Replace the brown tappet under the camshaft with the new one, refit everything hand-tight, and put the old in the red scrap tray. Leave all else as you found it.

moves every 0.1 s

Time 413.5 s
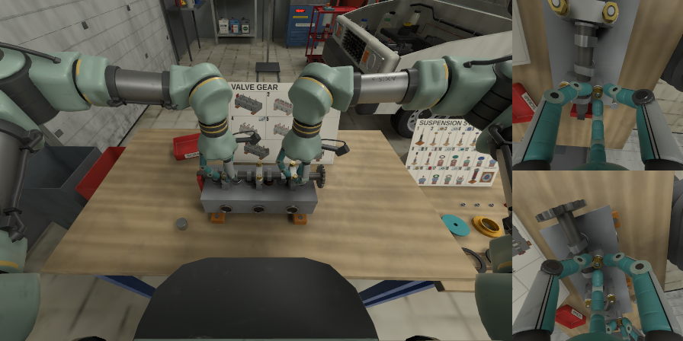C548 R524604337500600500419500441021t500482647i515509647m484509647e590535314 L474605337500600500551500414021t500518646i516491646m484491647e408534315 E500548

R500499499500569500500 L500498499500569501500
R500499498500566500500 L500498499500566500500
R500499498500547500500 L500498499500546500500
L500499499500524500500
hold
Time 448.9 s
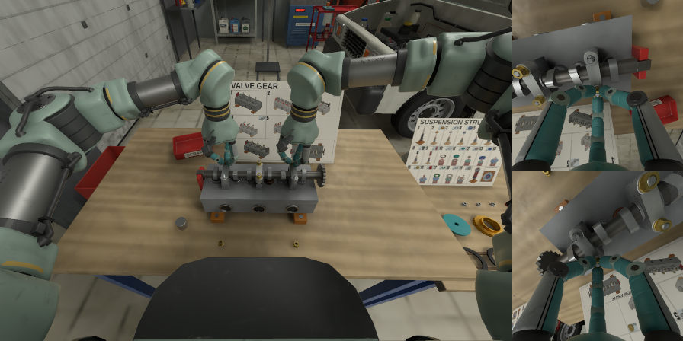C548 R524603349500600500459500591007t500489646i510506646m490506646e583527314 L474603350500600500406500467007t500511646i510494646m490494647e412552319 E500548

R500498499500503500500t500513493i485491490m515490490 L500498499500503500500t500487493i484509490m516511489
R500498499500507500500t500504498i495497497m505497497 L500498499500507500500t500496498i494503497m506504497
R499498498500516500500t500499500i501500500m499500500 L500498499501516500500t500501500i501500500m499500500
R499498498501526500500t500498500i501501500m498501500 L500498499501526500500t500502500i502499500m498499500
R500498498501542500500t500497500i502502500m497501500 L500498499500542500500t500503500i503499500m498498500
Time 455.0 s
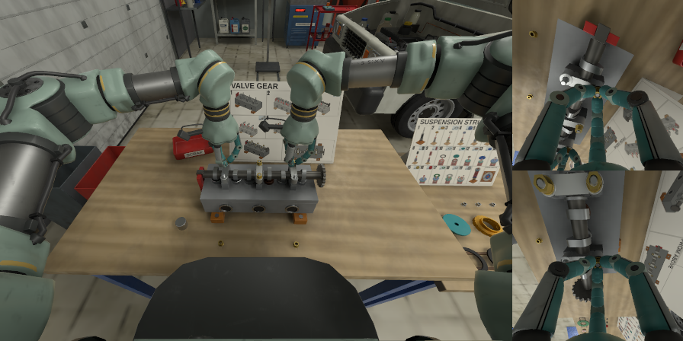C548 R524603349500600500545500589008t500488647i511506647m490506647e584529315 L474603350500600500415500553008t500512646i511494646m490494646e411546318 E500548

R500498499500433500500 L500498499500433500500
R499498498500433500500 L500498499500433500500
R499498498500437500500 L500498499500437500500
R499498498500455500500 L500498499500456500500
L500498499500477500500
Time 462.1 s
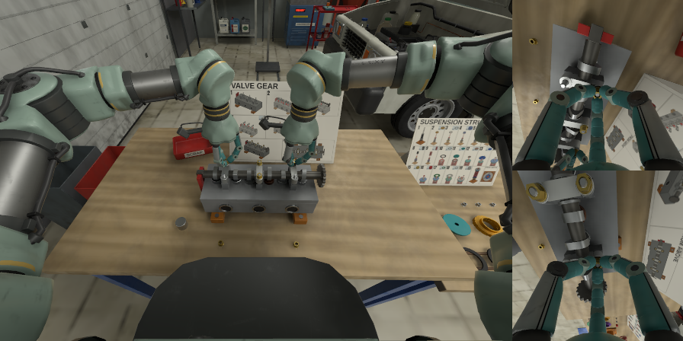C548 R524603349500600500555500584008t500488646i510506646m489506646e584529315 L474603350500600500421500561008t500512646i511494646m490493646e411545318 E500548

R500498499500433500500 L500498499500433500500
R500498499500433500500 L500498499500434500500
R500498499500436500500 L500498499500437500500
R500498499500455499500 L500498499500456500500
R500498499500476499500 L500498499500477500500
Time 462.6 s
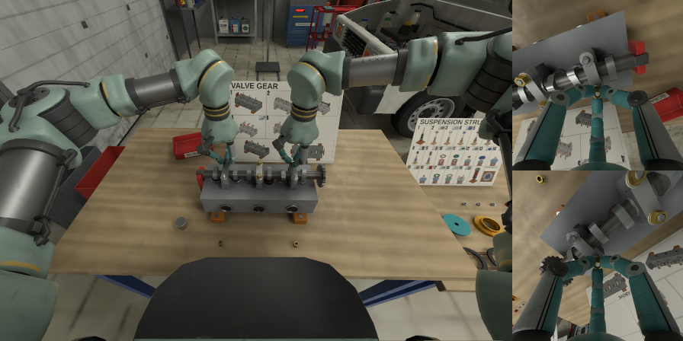C548 R524603349500600500465500594008t500488646i510506646m489506646e583527314 L474603350500600500404500473008t500512646i511494646m490494646e411550318 E500548

Lt500493496i489505494m509508494
Lt500494497i491505495m508507495
Li491504495m507507495
Li491504496
hold
R500498499500502500500t500505498i494496497m506497497 L500498499500501500500t500497499i496502498m504503498
R500498499500505500500t500501500i499500500m501500500 L500498499500504500500t500501500i500500499m501500500
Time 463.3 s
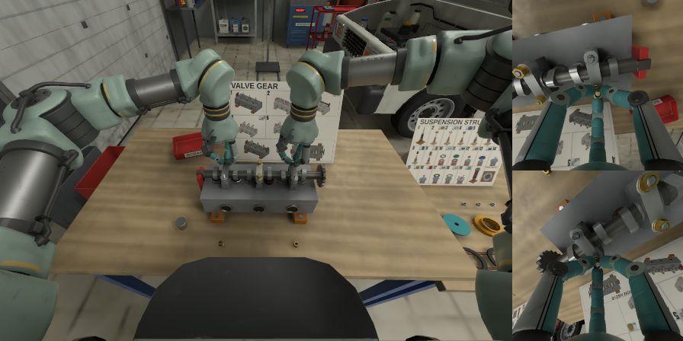C548 R524603349501600500459500591008t500488646i510506646m489506646e583527314 L474603350500600500406500467009t500513646i511494647m489494646e411550318 E500548

R500498498500511501500t500499500i501501500m499501500 L500498499500511500500t500501500i501499500m499499500
R500498498500520500500t500497500i502501500m498501500 L500498499501520500500t500503500i502499500m498499500
R500498498500533500500t500496499i503502499m497502499 L500499498501534500500t500503500i503498500m496498500
R499498499500549500500 L500499498500549500500t500503500
R499499499501561500500i503502500m498501500 L499499498500561501500i503498500
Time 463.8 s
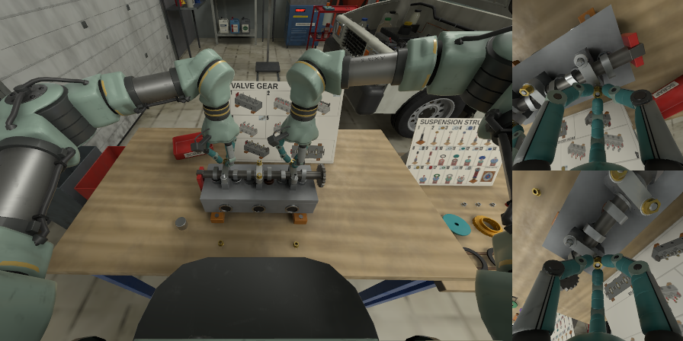C548 R524603349500600500494500600016t500483646i514508646m486508646e583527314 L474603350500600500400500504017t500517647i514492647m486492647e411548318 E500548

R500499499501567500500t500499500 L500498499500567500500m498499500
R501499498500569500500t500499501m499501501 L500498499500569500500t500501500e503490500
R500499498500569501500m499501501 L500499499500569500500
R500499498500570501500 L500499498500569500500
R500499499501569500500m499500500 L500499499501569500500
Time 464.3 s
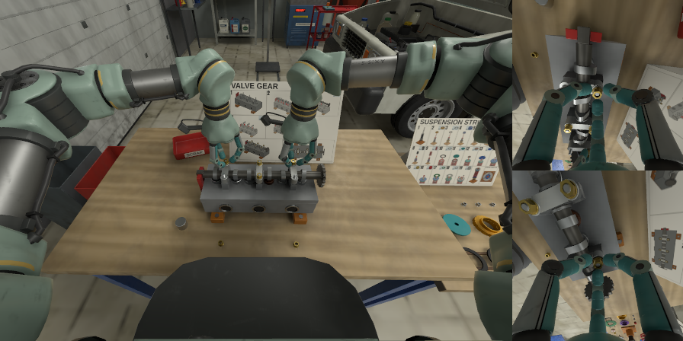C548 R524603349500600500582500557020t500482647i515509646m485509647e584530315 L474603350500600500451500587021t500518647i516491647m484491647e411543318 E500548

R500499499500569500500 L500498498501569500500
R500499498500569500500 L500499498500569500500
R500499499500570500500 L500498499500569500500
R500498499500569500500 L500499499500569500500
R500499499500569500500 L500498499501569500500
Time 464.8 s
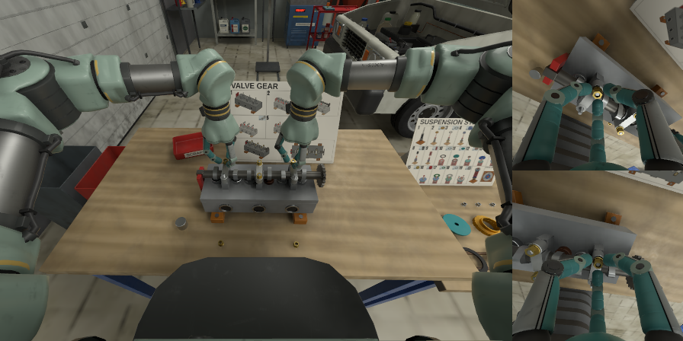C548 R524603349500600500591500458020t500482647i516509646m484509646e585533316 L474603350500600500550500587021t500518647i516491647m484491647e412537317 E500548

R500499499501569500500 L500499499501569500500
R500499498500570500500 L500499498500569500500
R500498498500569500500 L500499498500569500500
R500499498500569500500 L500499499500570500500
R500499499501569500500 L500498499500570500500
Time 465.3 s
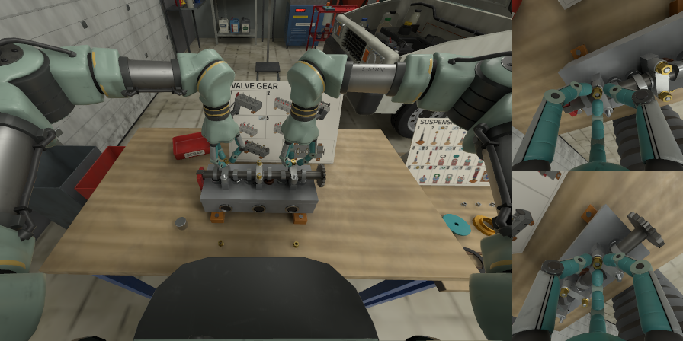C548 R524603349500600500510500400020t500482647i516509646m484509646e586537316 L474603350500600500600500501021t500518647i516491647m484491647e413533316 E500548

R500499499500569500500 L500498499501569500500
R500499499500569500500 L499498499500569500500
R500499499500569500500 L499499499500569500500
R500499498500570500500 L500499499500569500500
R500499499500570500500 L500499498500569500500
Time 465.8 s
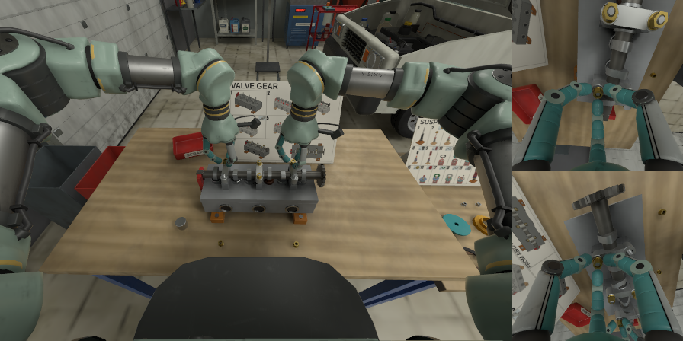C548 R524603349500600500419500441020t500482647i516509646m484509646e587542317 L474603350500600500551500414021t500518647i516491647m484491647e414530316 E500548

R500499499500569500500 L500499498501569500500
R500499499500557500500 L500498498501557500500
R499498498501535500500 L500499499500535500500
hold
hold
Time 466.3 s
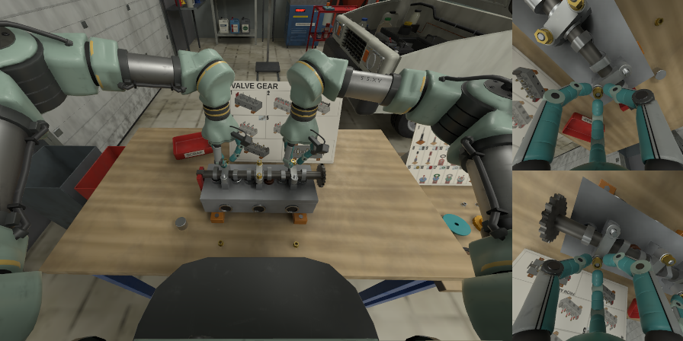C548 R524603349500600501400500510020t500482647i516509646m484509646e587546317 L474603350500600500482500402021t500518647i516491647m484491647e414528315 E500548

R500499499
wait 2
R500499499500504500500t500505500i497498500m503498500 L499498499501505500500t500495500i496502500m504502500
R500499499500506500500t500506500i496498500m504498500 L499498499501507500500i495502500
R500499499500499500500t500506500i496498500m504498500 L499498499500499500500t500495500i495503500m504503500
R500499499500486500500t500506500i496497500m504498500 L500499498500485500500t500495500i495503500m505503500
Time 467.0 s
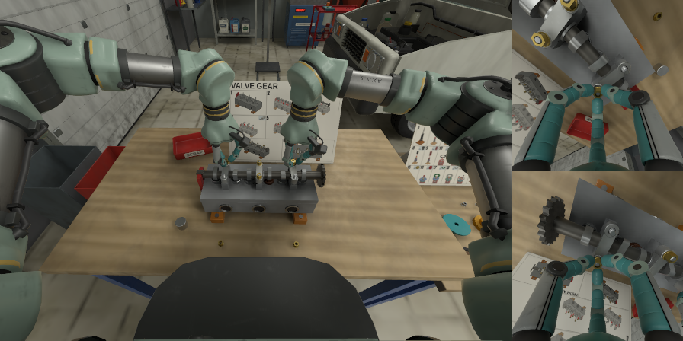C548 R524603349500600501401500513012t500487647i512507647m487507647e587546317 L474603350500600500478500403013t500514647i512493647m487493647e414528315 E500548

R500499499500468500500t500501499i496497500m504498500 L500499498500468500500t500500499i495503500m505503500
R500499499500455500500i500499500m502499500 L500499499500455500500t500498499i498501499m501500499
R499499499500444500500t500506497i495497497m505497497 L500499499500445500500t500494497i494503496m506504496
R500499499500438500500t500511495i491494494m509495494 L500499499500438500500t500490496i489505493m510507493
R500498499500435500500t500513494i487492492m513494492 L500499499500435500500t500488495i486507492m513509492
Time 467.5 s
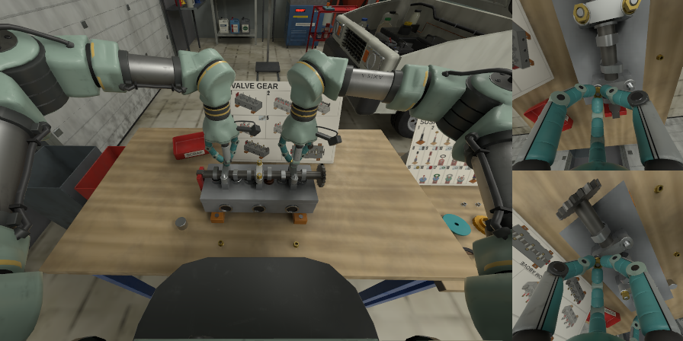C548 R524603349500600500413500450009t500488647i511507647m489506646e587542317 L474603350500600500542500409009t500513647i511494647m489493647e414529316 E500548

R499498498500433500500m512494493 L499499499500433500500t500489495
R499498498500433500500t500511495 L499498499500433500500
R499498498500433500500 L499498498501433500500i488507493
R499498498500433500500 L500498498501433500500
R500498498500433499500 L500498498501433500500e499513503
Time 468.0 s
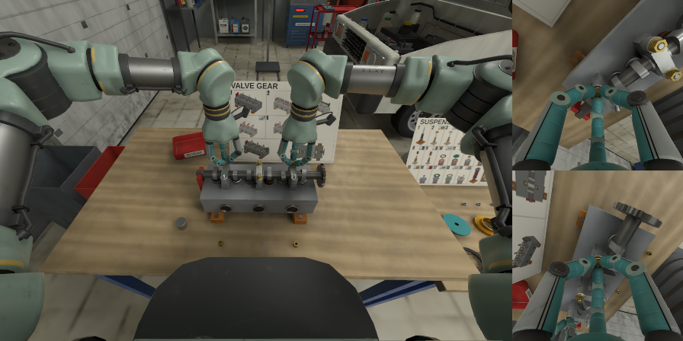C548 R524603349500600500496500400008t500489647i510507646m489506646e586537316 L474603350500600500599500486008t500512647i510494646m489494646e413532316 E500548

R500498498500433500500 L500498498500433499500
R500498498500433500500 L500499498500433499500
R500498498500433500500 L500498499500433500500
R500498498500433500500 L500498498500433500500
R500498498500433500500 L500498499500433500500
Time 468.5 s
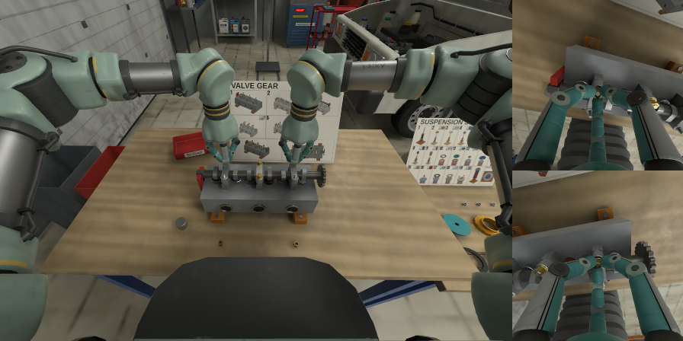C548 R524603349500600500582500443008t500489647i510507646m489506646e585533315 L474603350500600500564500576008t500512647i510494647m489494646e412537317 E500548

R500498498500433500500 L500498498500433500500
R500498498500433500500 L500498499500433500500
R501498498500433500500 L500498499500433500500
R501498499500433500500 L500499499500433500500
R501498499500433500500 L500498499500433500500
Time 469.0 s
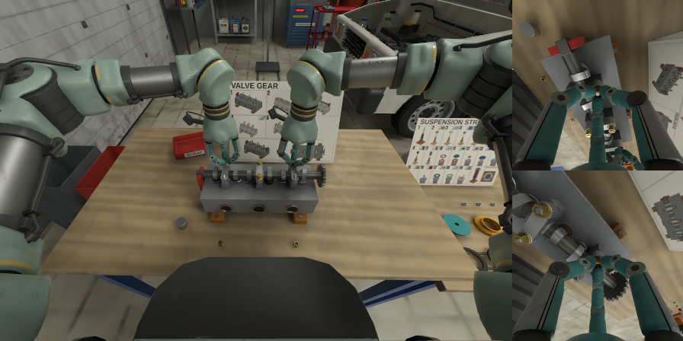C548 R524603349500600500592500539008t500489647i511507646m489506646e584530315 L474603350500600500470500595008t500512647i510494647m489494646e411541317 E500548

R500498499500433500500 L500498499500433500500
R500498499500433500500 L500498499500433500500
R500498499500433500500i489491492 L500498499500433500500
R500498499500433500500 L500499499500433500500
R500498499500433500500 L500498499500433500500
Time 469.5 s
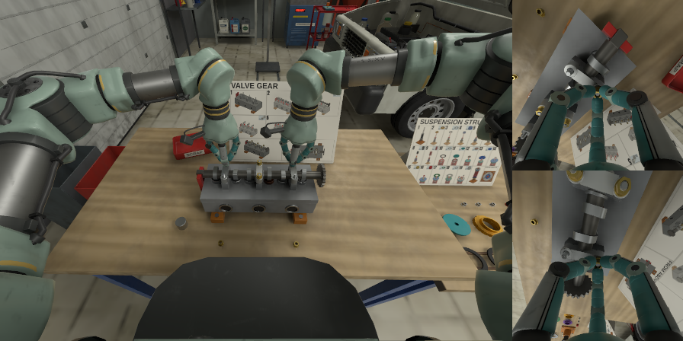C548 R524603349500600500517500599008t500489647i511506646m489506646e583528315 L474603350500600500403500526008t500512647i510494647m489494646e411546318 E500548

R500498499500437500500 L500499499500437500500
R500498499500455500500 L500498499500455500500
hold
hold
hold
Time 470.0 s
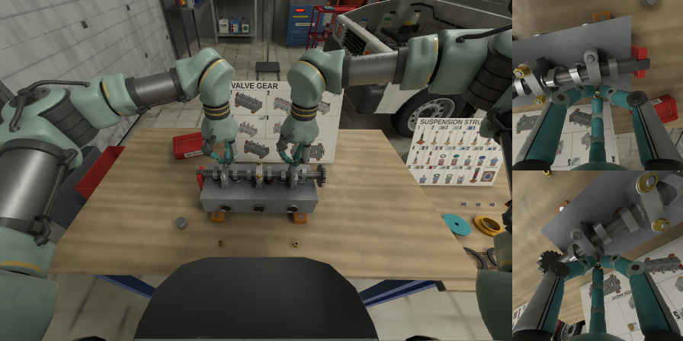C548 R524603349500600500459500591008t500489647i511506646m490507646e583527314 L474603350500600500406500467008t500512647i510494647m490494646e411550318 E500548

hold
R499498499500503500500t500508496i491494495m508494495 L500499499501503500500t500493497i491505495m509507495
R499498499501507500500t500503499i497498499m503498499 L500499499501507500500t500498499i497502498m503502498
R499498499501516500500t500499500i501500500m499500500 L500498499500515500500t500501500i501500500m499499500
R500498499500526500500t500498500i502501500m498501500 L500499499500526500500t500502500i502499500m498498500
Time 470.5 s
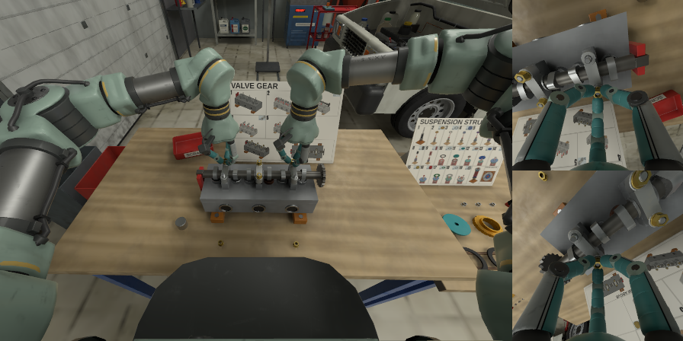C548 R524602349500600501469500595011t500487648i512506647m488507647e583527314 L474602350500600500403500478011t500514647i511493647m488493647e411549318 E500548

R500499499500542500500t500497499i503502499m497502499 L500499499500542500500t500503500i503498500m497498500
R500499499500556500500t500496500i504503500m496502500 L499499499500556500500t500504500i504498500m497498500
R500499498500565500500t500495499 L499498498500565500500t500504499i504498500m497498500
R500498498500568500500 L500498498500568500500
R500499498500569500500 L500499498500569500500
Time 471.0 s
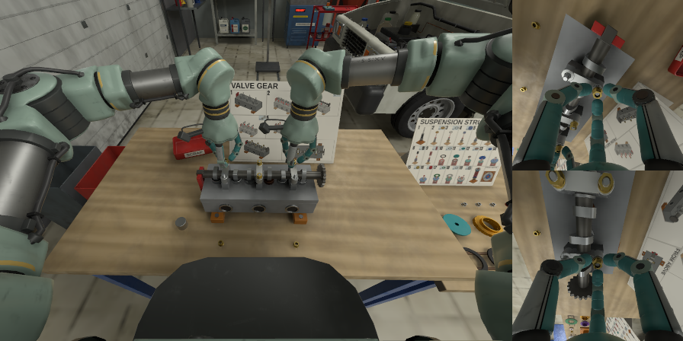C548 R524602349500600500552500585021t500481646i516509646m485509647e584528315 L474602350500600500420500560021t500519646i516491647m485491647e411544318 E500548

R500499499501569500500 L500499499500569500500m499500500
R500499499501569500500t500501500 L500499499500569500500
R500499499501569500500 L500498499501569500500
R500499498500569501500 L500499499501569500500
R500499498500569501500 L500498499501569500500
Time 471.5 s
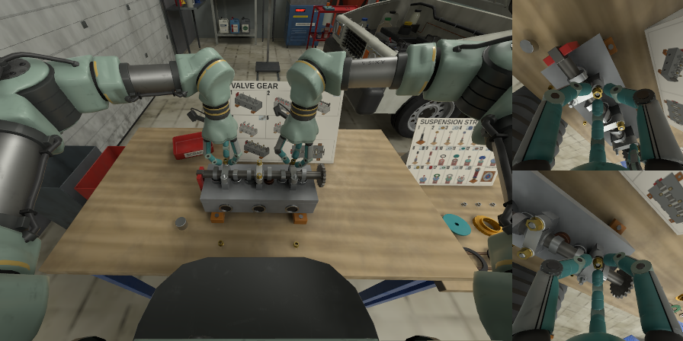C548 R524602349500600500600500498020t500482646i516509646m484509647e584531315 L474603350500600500511499599021t500519646i516491647m484491647e412539317 E500548

R500499498500569500500 L500499499500569500500
R500498499500569500500 L500498498500569501500
R500499499500570500500 L500499498500569501500
R500499499500570500500 L500498499500569500500
R500499498500569500500 L500499499500569500500
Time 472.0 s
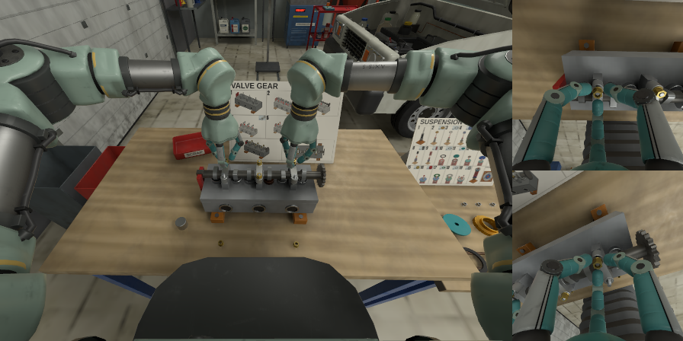C548 R524603349500600500549500413020t500482646i516509646m484509647e586534316 L474603350500600500591500541021t500519646i516491647m484491647e413534316 E500548

R500498499500569500500 L500499499500570500500
R500499498500569500500 L500499498500570500500
R500499499500569500500 L500498498500569500500
R500499499500569500500 L500499498500569500500
R500499499500569500500 L500498499500569500500
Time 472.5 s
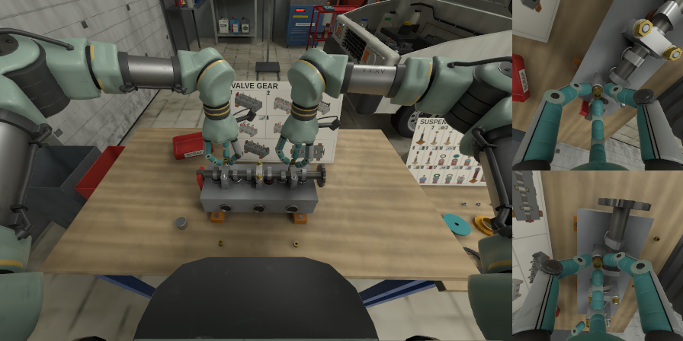C548 R524602349500600500450500413020t500482646i516509646m484509647e586539316 L474603350500600500582500442021t500519646i516491647m484491647e413531316 E500548

R500499499500570500500 L499499499500569500500
R500498498500570500500 L499499499500569500500
R499499499500569500500 L500499499500569500500
R500499498500565500500 L500498499500566500500
R500499499500546500500 L500498499500546500500
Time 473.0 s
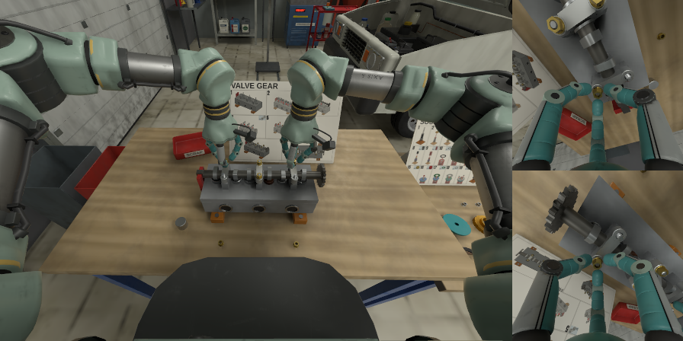C548 R524603349500600500400500497020t500482646i516509646m484509647e587544317 L474602350500600500494500400021t500519646i516491647m484491647e414528315 E500548

R500498499500524500500 L500499499500524500500
hold
hold
hold
R500499498500504500500t500504500i497498500m503498500 L499499498500506500500t500497501i496503500m504502500
R500500498500507500500i496498500m504497500 L500499498500510500500t500496501i495503500
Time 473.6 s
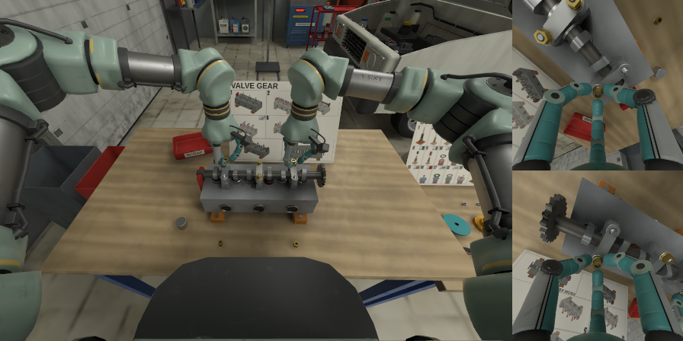C548 R524602349500600500401500511019t500483646i516509647m485509647e587545317 L474603350500600500480500402020t500518646i516491647m485491647e414528315 E500548

R500500499500499500500t500504500i496498500m504497500 L500498499500502500500t500495500i495503500m504502500
R500499499500486500500t500504500i496498500m505497500 L500498499500487500500t500494500i494503500m505503500
R500498499500469500500t500504500i496498500m505498500 L500498499500469500500t500494500i495503500
R499498499501455500500t500499500i496497500m501500500 L499499499501455500500t500499500i498501499m501501500
R499499498501444500500t500503498i496497497m505498497 L499499499501444500500t500496497i493503496m505503497
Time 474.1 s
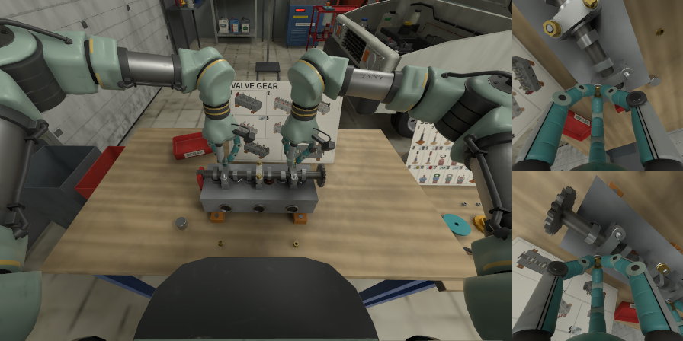C548 R524603349500600500401500484011t500487647i511507647m488506648e587543317 L474602350500600500504500400010t500513648i511494648m489493648e414528315 E500548

R499499499500437500500t500507496i492495495m510495494 L500499499500437500500t500492495i488506493m510506494
R500499499500433499500t500511495i489493492m514493492 L500499499500433499500t500489494i485507491m512508492
R500498499500432499500 L500499499500431499500t500490495
R500498499500431500500 L499498498500431500500i487507492
R500498498500431500500m512493493 L500498498500431500500e499511503
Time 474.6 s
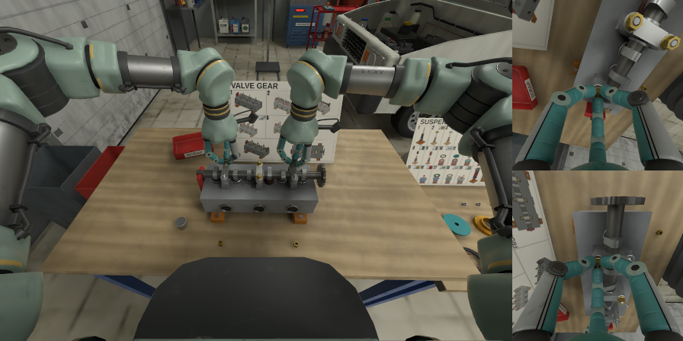C548 R524603349500600500458500409008t500488646i511506646m490506646e586538316 L474603350500600500586500448008t500512646i510494647m489494646e413530316 E500548

R500498498500431500500 L500498498500431500500
R500498498500431500500 L500498498500431500500
R500498498500432500500 L500498498500432500500
R500498499500432500500 L500498498500432500500
R500498499500432500500 L500498498500431500500
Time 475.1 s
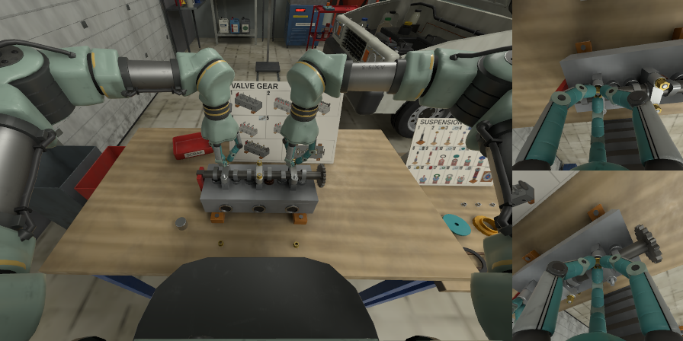C548 R524603349500600500556500417008t500488646i511506646m490506646e585534315 L474603350500600500589500547008t500513647i510495647m489494646e412534316 E500548

R500498499500431500500 L500498499500431500500
R500498499500431500500 L500498499500431500500
R500498499500431500500 L500498499500431500500
R500498499500431500500 L500498499500431500500
R500498499500432500500 L500498499500432500500
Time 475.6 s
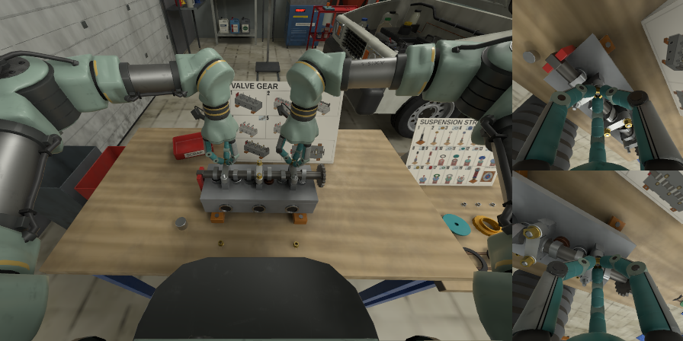C548 R524603349500600500600500506008t500488646i511506646m490506647e584531315 L474603350500600500505500600008t500512646i510494647m489494646e412539317 E500548

R500498499500432500500 L500498499500432500500
R500498499500432500500 L500498499500431500500
R500498499500431500500 L500498499500431500500
R500498498500431500500 L500498499500435500500
R500498498500431500500 L500497499500454500500
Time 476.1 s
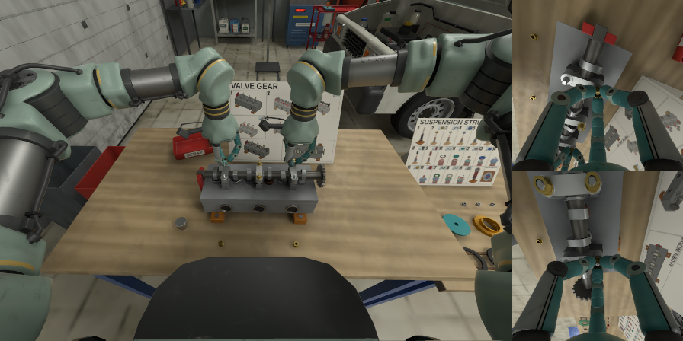C548 R524603349500600500547500588008t500488646i511506646m490506647e584528315 L474602350500600500418500557008t500512646i510494647m489494646e411543318 E500548

R500497499500435500500 L500495499
R500496499500454500500 L500492499
R499495499500476500500 L500489499
R499492498 L500486498500500500500
R500489498t500506497i493496496m508494495 L500485498
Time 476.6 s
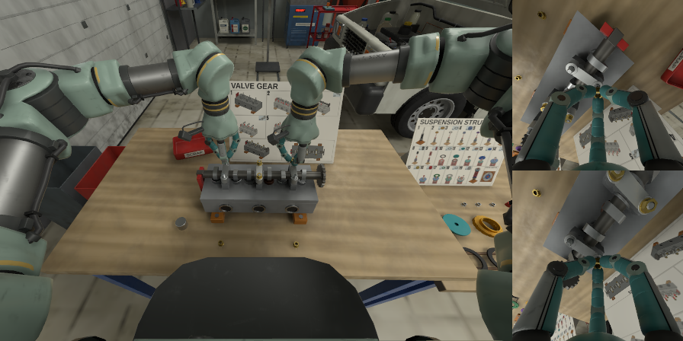C548 R524601349500600500487500599008t500488646i511506646m490506646e583526314 L474599350500600500408500538008t500512646i510494647m489494646e411542317 E500548

R500486498 L500488498
R500485499 Li489508493
R500488499m507494495
hold
hold
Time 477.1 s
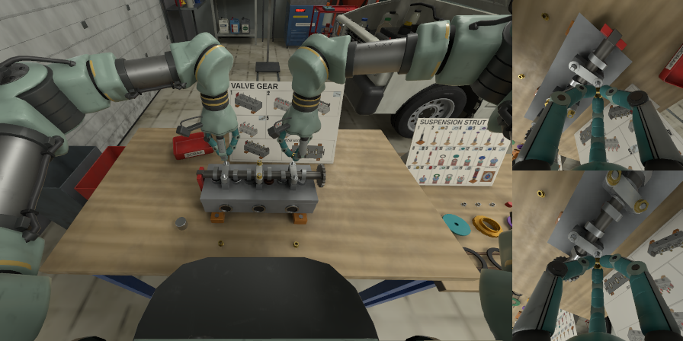C548 R524597349500600500487500599008t500488646i511506646m490506646e583523313 L474597350500600500408500538008t500512646i510494647m489494646e411540317 E500548

hold
R502497491500502500500 L497497492
R505496482500504500500 L494496482500501500500
R510497466500507501500 L489497467500502501500e483505494
R514502453499509501500 L485502453500504501500m513506493
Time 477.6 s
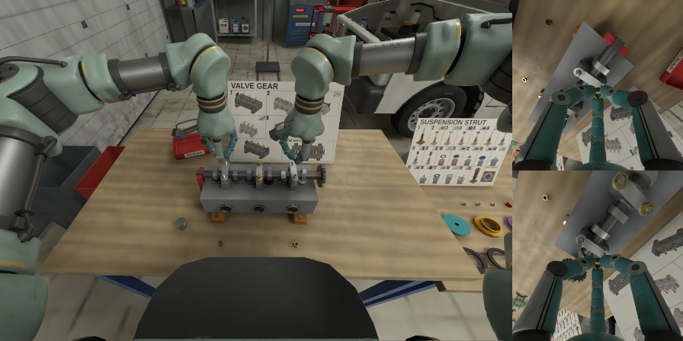C548 R525596344500600500491500600008t500488646i511506646m490506646e587522311 L472596345500600500408500539008t500512646i510494647m489494646e408540316 E500548

R518512441499511501500 L481512441499504501500
R520522435499512501500 L479523434499504501500
R520534433498512501500 L478535434499504501500
R519544437498512501500t500507496i491497496m507493496 L479544438499504501500
R517554444498512500500 L481554445498504501500
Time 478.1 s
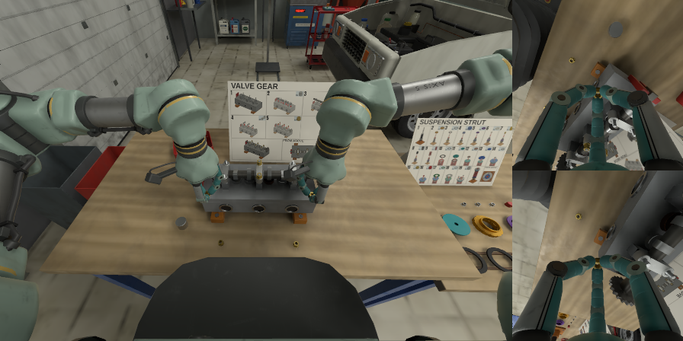C548 R534607318498600499508501600008t500488646i511506646m490506646e601529306 L464607319498600500411499545008t500512646i510495647m490494646e395550311 E500548

R514560452498512500500i492497496m507494496 L484560453498504501500
R510562464499511501500 L488563464499504500500
R507560474499511501500i494495497 L492560475499504500500
R504549485499508501500t500507497i492494496m510494495 L495549485
R502537492499506500500t500508496i491494495m511493494 L498537492499502501500
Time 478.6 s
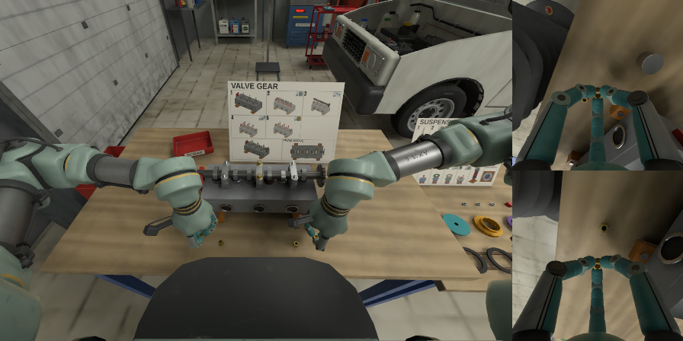C548 R538633303497600497524503597008t500488646i511506646m489505646e605548308 L459633304498600498413499550008t500512646i510495647m490494646e390568307 E500548

R501525497t500509496i489494494m512492493 L499525496
R501518498500501500500t500507497i493496496m507494495 L500518498500501500500
R500510499m507494496 L500510499
hold
hold
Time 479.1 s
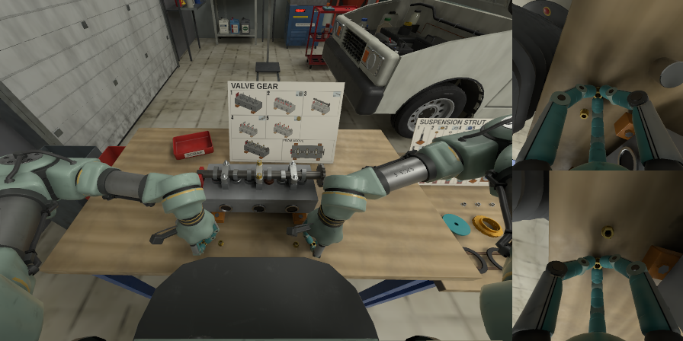C548 R538641303497600497527504596008t500487646i511506646m489505646e604555308 L458641304498600498414499551008t500512646i510495647m490494646e391574306 E500548

hold
Rt500504499i496498499m504497498 Lt500495498i494504497m506503497
R500499499500499500500t500499500i500499500m501500500 L500499499500499500500t500499500i499500500m501500500
R500498499501498500500t500499500i501501500m499501500 L500498499500498500500t500502500i501499500m499499500
R500497499t500497500i502501500m497501500 L500497499t500503500i502499500m498499500
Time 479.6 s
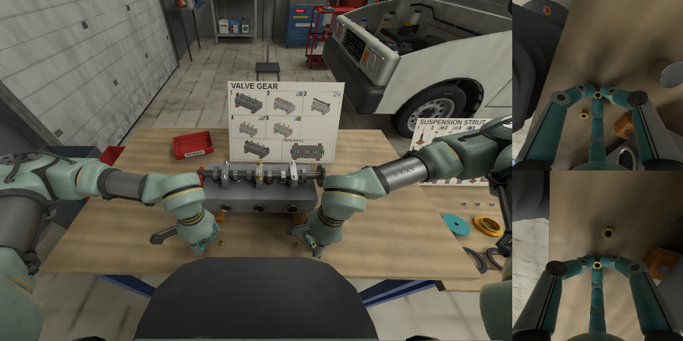C548 R538641303497600497526503597011t500486647i512506647m489506647e604554308 L458641304498600498413499550011t500514647i511494647m489493647e391574306 E500548

R500490499t500497499i503502499m496502499 L500491499t500504499i503499499m497498499
R500482499500501500500t500495500i504503500m495503500 L500484499t500506500i506497500m495497500
R497474501499508500500 L499477500501505500500t500504500i505497500
R494471504499519500500i503502500 L498475501500514500500e499475504
R490471507499536499500i502501500 L496475504500529500500
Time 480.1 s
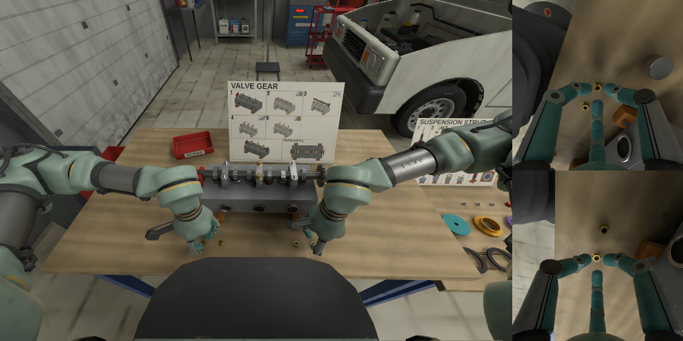C548 R538634304497600497533504594022t500481647i516509646m483509647e605550308 L458635304498600499416499554023t500520647i517491647m483490647e390569307 E500548

R487473510499550498500m499501500 L494476506499543499500
R485474512499560498500 L493477508499553499500
R484476513499564498500m500501500 L491478510499558499500
R483476513499566498500 L490478511499560499500
R482477514499566498500 L490479511499561499500
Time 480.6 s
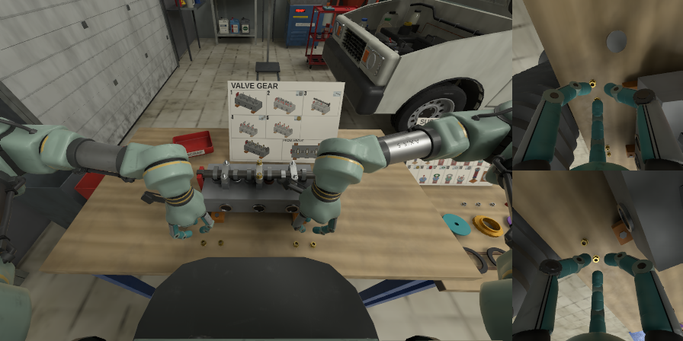C548 R532623308498600498589503546024t500480647i517510646m483510647e601550310 L455626307498600499467500594023t500520647i517490647m483490647e387554306 E500548

R482478514499566499500 L490479512499561499500
R482478515499566499500 L490480512499561499500
R482479515499566499500 L489481513499561499500e494470491
R481479514499565498500 L489481513499561499500
R481480514500565498500 L489481513500561499500
